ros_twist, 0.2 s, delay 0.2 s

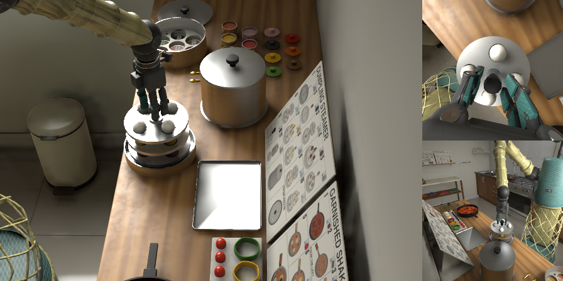R 737 -189 182, 0 1 -100, 36 -93 -1, 46. Camera 621 -1546 1348, 14 70 -70, 97 -24 -5

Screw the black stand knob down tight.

twist: {linear: {x: 0.002, y: 0.003, z: 0.000}, angular: {x: 0.00, y: 0.00, z: 0.00}}
gripper: {position: 0.007}
